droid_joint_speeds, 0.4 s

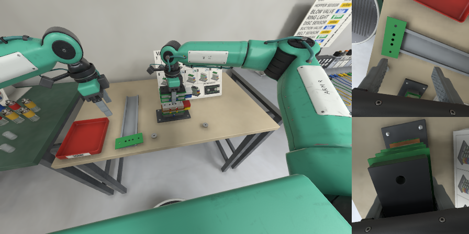R joints 105 27 -100 92 -77 86 -26, 610 -91 127, 0 0 -100, 100 0 0, 56. L joints 105 46 -87 113 106 -94 -10, 516 176 195, 2 -9 -100, 98 20 0, 72. Torso joints 528. Base. Camera 134 -15 498, 67 -13 -73, -19 -98 0

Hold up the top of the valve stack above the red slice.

[0.08, -0.01, 0.06, -0.05, 0.08, 0.11, -0.02, 0.58, 0.02, 0.02, 0.01, -0.05, 0.06, -0.03, -0.45, 0.35, 0.000, 0.000, 0.000, 0.000]
